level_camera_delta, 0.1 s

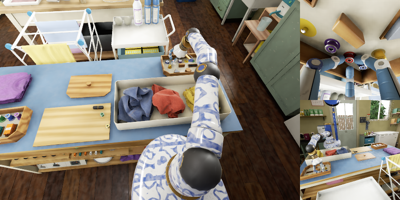R 159 710 783, -28 92 27, -92 -17 -36, 21, tips 0 -21 145, 15 9 144, -14 8 144. Base. Camera 738, 0 84 54, 100 0 0

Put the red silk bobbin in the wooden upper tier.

R500496500500500500511t500496502i507504502m492505502 B500500500
